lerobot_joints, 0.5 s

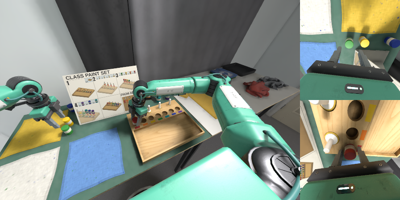R joints 84 40 -89 115 -88 77 145, 495 -94 52, -7 23 -97, -95 -31 -1, 47. L joints 96 50 -94 99 -87 89 129, 604 275 111, 1 -1 -100, 99 -17 1, 56. Torso joints 573. Base. Camera 133 -32 532, 69 -29 -66, -39 -92 0
{"right_j1.pos": 84.2, "right_j2.pos": 40.4, "right_j3.pos": -88.9, "right_j4.pos": 114.7, "right_j5.pos": -87.7, "right_j6.pos": 77.5, "right_j7.pos": 145.2, "right_grip.pos": 43, "left_j1.pos": 95.8, "left_j2.pos": 50.0, "left_j3.pos": -93.7, "left_j4.pos": 99.4, "left_j5.pos": -86.5, "left_j6.pos": 89.3, "left_j7.pos": 129.4, "left_grip.pos": 51, "t1.pos": 573.3, "forward.pos": 0.0, "left.pos": 0.0, "turn_left.pos": 0.0}

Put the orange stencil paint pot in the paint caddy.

{"right_j1.pos": 86.4, "right_j2.pos": 40.9, "right_j3.pos": -87.1, "right_j4.pos": 115.1, "right_j5.pos": -84.9, "right_j6.pos": 79.7, "right_j7.pos": 145.4, "right_grip.pos": 43, "left_j1.pos": 95.8, "left_j2.pos": 50.0, "left_j3.pos": -93.7, "left_j4.pos": 99.5, "left_j5.pos": -86.5, "left_j6.pos": 89.3, "left_j7.pos": 129.5, "left_grip.pos": 51, "t1.pos": 573.4, "forward.pos": 0.0, "left.pos": 0.0, "turn_left.pos": 0.0}
